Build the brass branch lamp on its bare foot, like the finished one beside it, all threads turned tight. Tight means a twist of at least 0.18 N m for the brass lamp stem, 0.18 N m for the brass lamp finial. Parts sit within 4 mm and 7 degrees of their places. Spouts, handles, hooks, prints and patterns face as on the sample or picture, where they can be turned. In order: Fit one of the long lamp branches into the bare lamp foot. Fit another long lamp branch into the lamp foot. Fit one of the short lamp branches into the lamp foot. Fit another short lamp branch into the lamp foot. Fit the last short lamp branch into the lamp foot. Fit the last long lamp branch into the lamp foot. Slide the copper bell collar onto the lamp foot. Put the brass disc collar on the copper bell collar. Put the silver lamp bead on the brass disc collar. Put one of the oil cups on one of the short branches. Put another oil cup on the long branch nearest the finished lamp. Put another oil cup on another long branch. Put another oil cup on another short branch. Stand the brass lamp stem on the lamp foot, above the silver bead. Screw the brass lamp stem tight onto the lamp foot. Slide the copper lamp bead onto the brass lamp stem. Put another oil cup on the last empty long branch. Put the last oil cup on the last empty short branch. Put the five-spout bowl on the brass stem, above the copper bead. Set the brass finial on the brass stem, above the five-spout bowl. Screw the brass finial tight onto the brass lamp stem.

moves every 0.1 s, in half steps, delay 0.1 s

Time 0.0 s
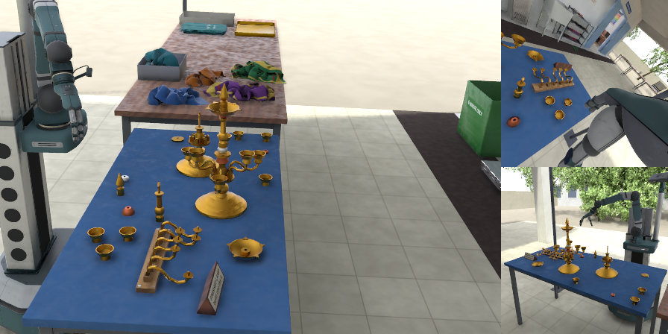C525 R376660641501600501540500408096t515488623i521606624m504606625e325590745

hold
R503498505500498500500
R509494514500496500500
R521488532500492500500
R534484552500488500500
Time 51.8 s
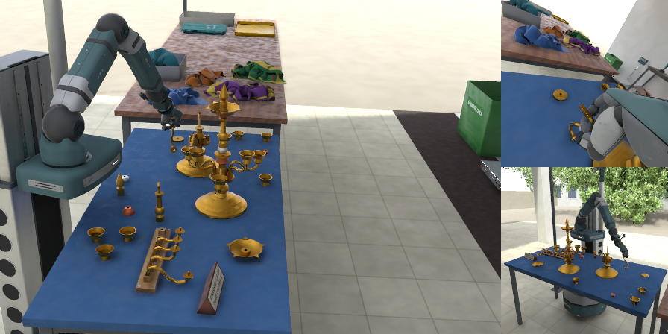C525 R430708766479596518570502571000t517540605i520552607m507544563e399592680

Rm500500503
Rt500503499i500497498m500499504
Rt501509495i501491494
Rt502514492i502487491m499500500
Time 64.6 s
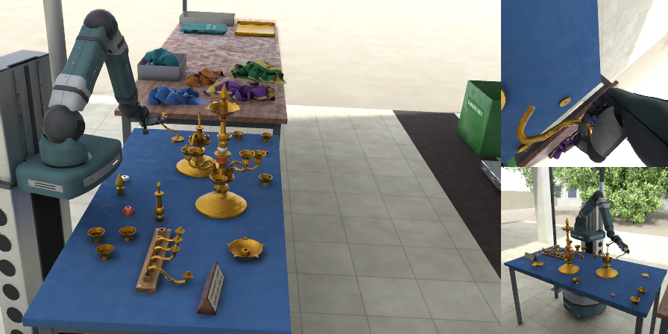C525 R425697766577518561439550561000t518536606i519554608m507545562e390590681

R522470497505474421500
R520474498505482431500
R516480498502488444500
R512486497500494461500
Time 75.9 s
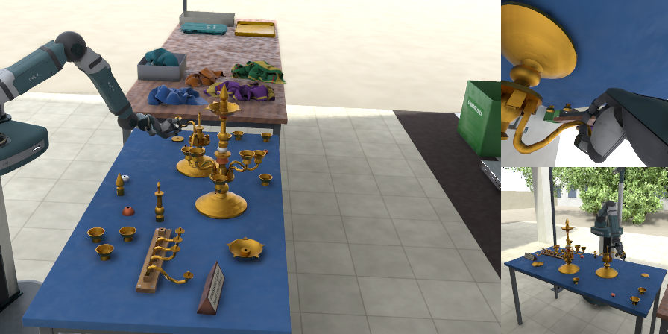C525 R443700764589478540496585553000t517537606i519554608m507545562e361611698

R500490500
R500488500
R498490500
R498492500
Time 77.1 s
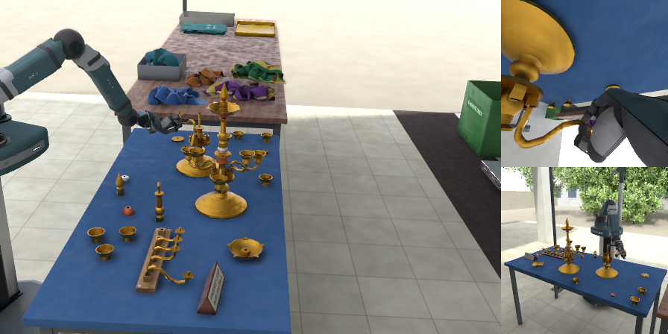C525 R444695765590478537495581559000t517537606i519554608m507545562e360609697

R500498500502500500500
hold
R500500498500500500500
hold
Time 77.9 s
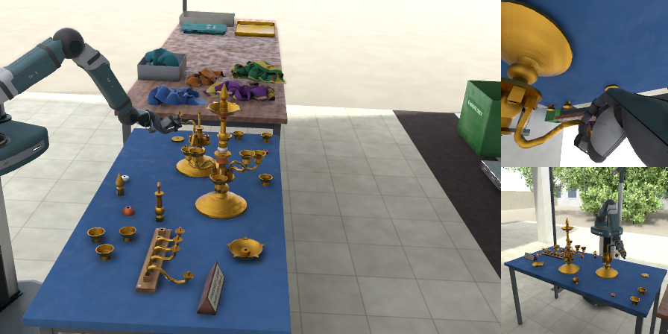C525 R444696765591482537493581558000t517537606i519554608m507545562e359608697

R502502498
R503502497
R502504498498500498500
R500504498
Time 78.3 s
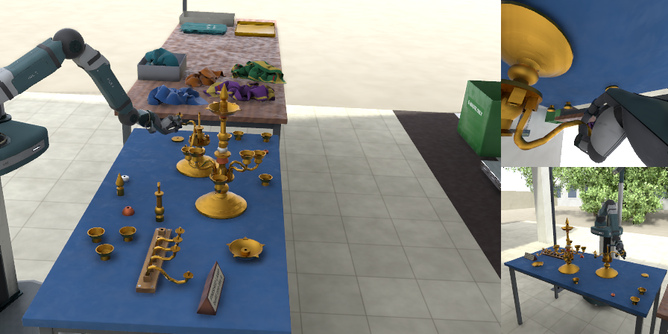C525 R444697764591482537493581558000t517537606i519554608m507545562e360608697

R498504498498498498500t503513493i503485488
R498506498495498497500
R498508500495498497500
R500508500495498497500
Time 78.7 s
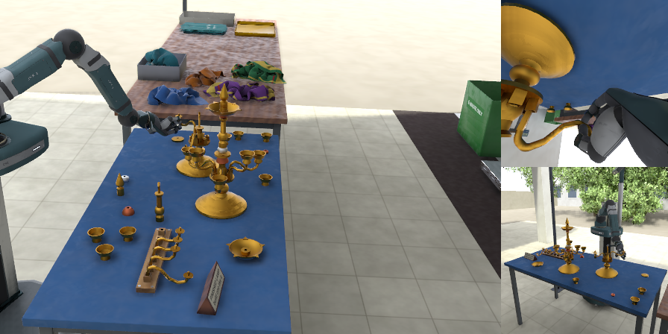C525 R444698764590481539494583555000t517536606i519554608m507545562e360609697

R498508500
R498506498498498498500
R498504500
hold
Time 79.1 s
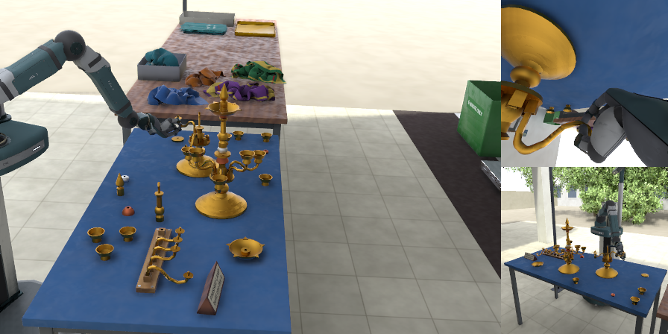C525 R443700764589480540495585553000t517536606i519554608m507545562e360610697

hold
hold
R500496500
R500492500
R498490500
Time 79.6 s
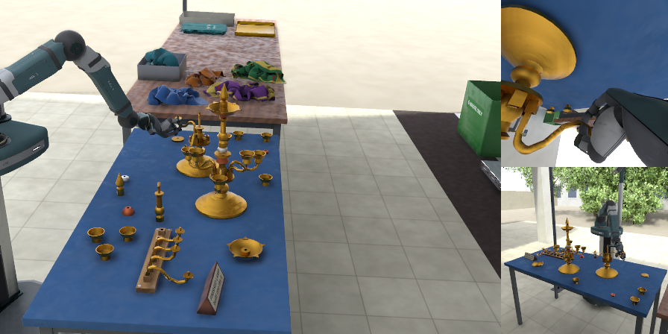C525 R443699764590481540495585553000t517536606i519554608m507545562e360610697

R498488500
hold
hold
hold
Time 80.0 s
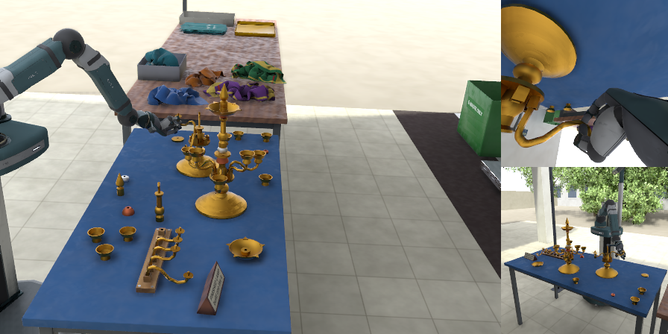C525 R443698764590481540495585553000t518536606i519553608m507545562e360609697

R500494502503502503500
R500488502505502505500
R500486500504502507500
R500486500504502507500
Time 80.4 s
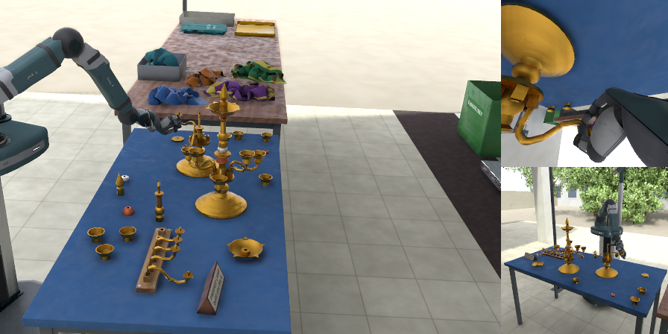C525 R443696764591482539493583555000t518536606i519553608m507545562e359608696

R500490500503502503500
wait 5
R502500498
hold
hold
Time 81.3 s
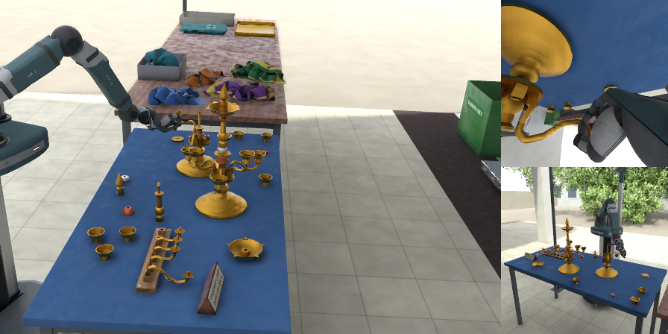C525 R444695764591484537491582556000t518536606i519553608m507545562e358606696

hold
R498504498492498502500
R496506499486496503500
R496504499
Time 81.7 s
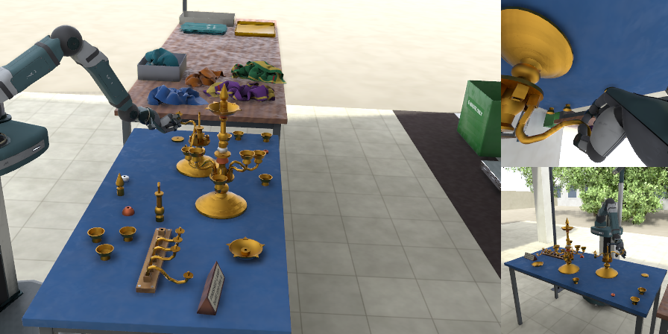C525 R443696764591486539490584553000t518536606i519553608m507545562e358606696

R500502498
R502502498
R503502497498500500500
R501504496
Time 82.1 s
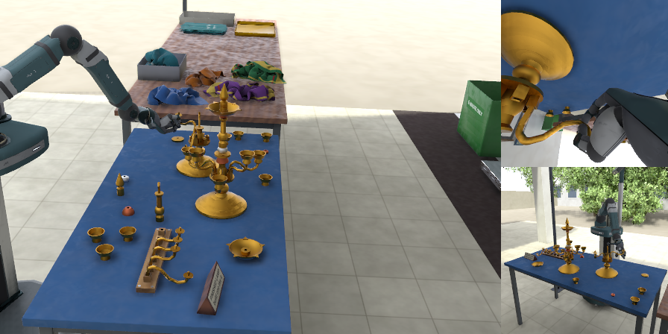C525 R443697764591488540490586551000t518536606i519553608m507545562e358606696

R499504496498500498500
R500504498497498497500
R500506498497498497500
R500508498498498498500
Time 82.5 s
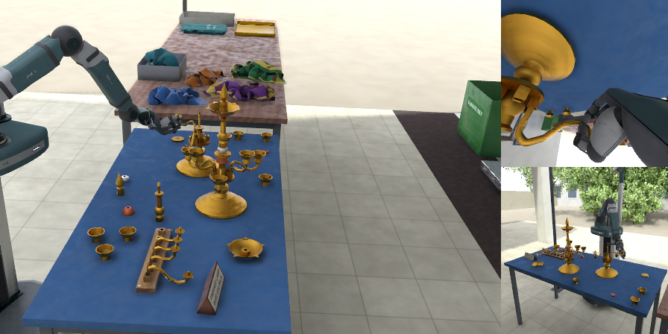C525 R443697764590487541490587549000t518536606i519553608m507545562e359606696

R498508498495498497500
R498508498
R498506500498498498500
hold
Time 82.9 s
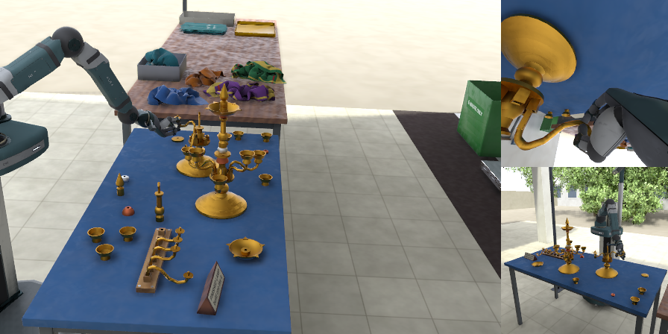C525 R442699764590487543491588546000t518536606i519554608m507545562e359607696

R500500500
Rt501513494
hold
hold
R498496500
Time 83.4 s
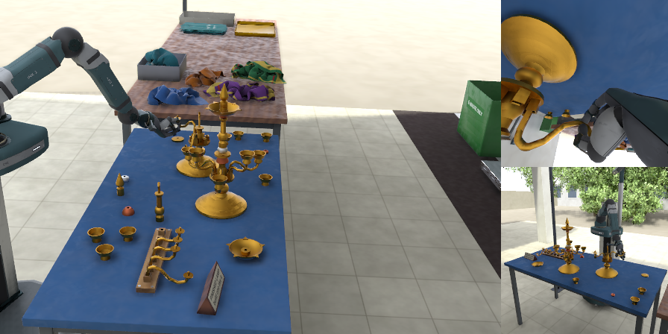C525 R443700764589486543492589546000t518536606i519554608m507545562e359607696

R498490500
R500488502
R500490500
R500494500
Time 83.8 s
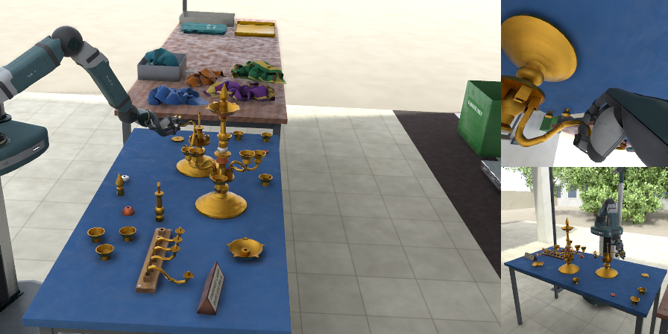C525 R443698764589486543491588546000t518536606i519553608m507545562e359606696

hold
hold
hold
R498496500503500497500
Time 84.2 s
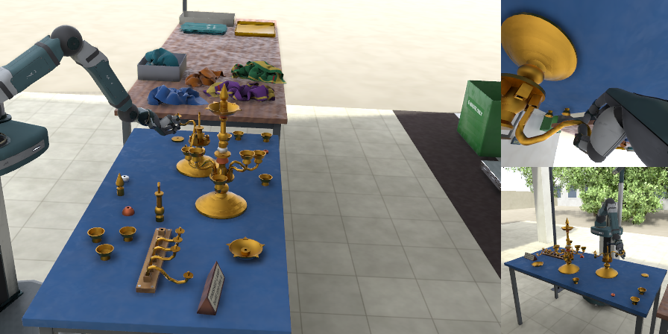C525 R443697764589487543491588546000t518536606i519553608m507545562e358606696

R498494500507502496500
R500494500508502498500
R500494500506502499500
hold
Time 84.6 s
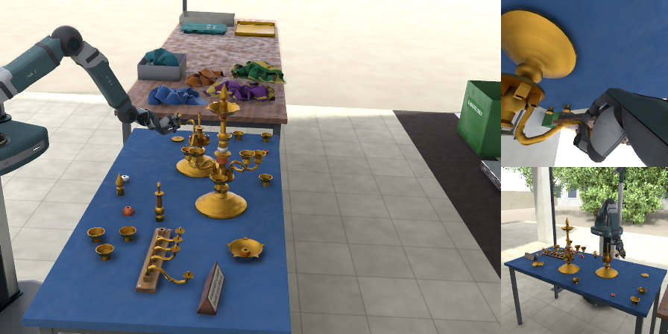C525 R442696764590483541493586550000t518536606i519553608m507545562e359606696

R500498498502500500500
R500500498
R500500500
hold
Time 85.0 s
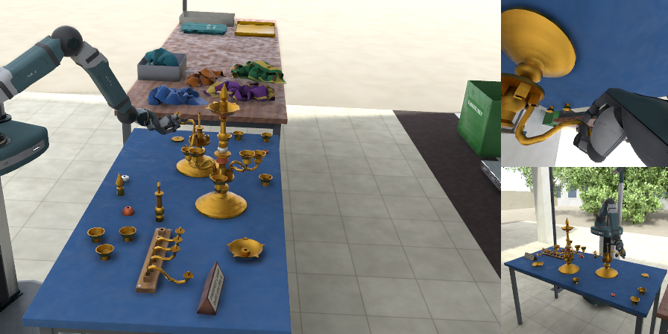C525 R442696764590482541494586551000t518536606i519553608m507545562e359606696

R500502500
R500506500
R502506500
R500504498
